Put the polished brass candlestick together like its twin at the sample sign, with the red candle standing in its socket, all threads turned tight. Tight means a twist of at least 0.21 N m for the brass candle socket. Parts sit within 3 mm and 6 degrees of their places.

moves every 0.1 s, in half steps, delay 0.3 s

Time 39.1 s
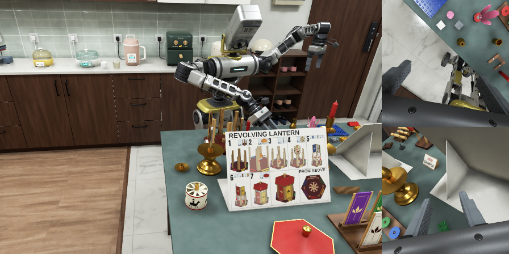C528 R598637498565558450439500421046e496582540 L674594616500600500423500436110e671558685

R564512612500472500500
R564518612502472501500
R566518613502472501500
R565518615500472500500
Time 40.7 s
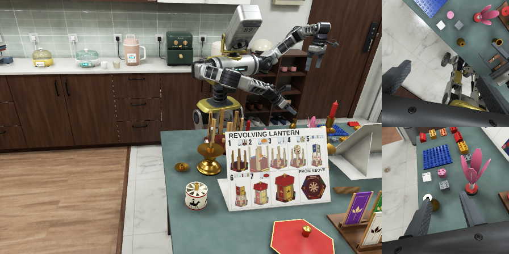C528 R650648589580559510513500401046e550590545 L674594616500600500423500436110e671558685

R503502506500498500500
hold
hold
R503512499
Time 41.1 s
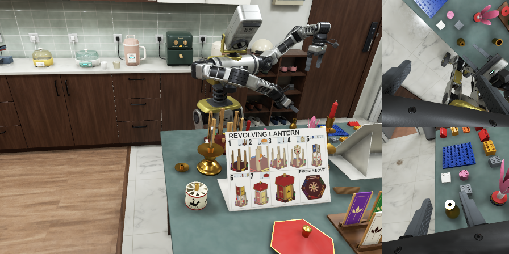C528 R656650601578559520524500403046e559590551 L674594616500600500423500436110e671558685

R509526501
R517548503
R522564506e517568510 Le500500500
R524564507501500498500e517572515
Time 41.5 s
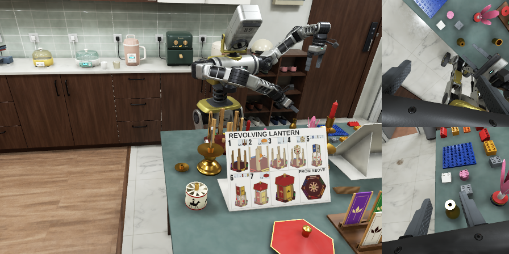C528 R656651601578559520525500403046e560590551 L674594616500600500423500436110e671558685

R520554505
R513536501
R506520501
hold
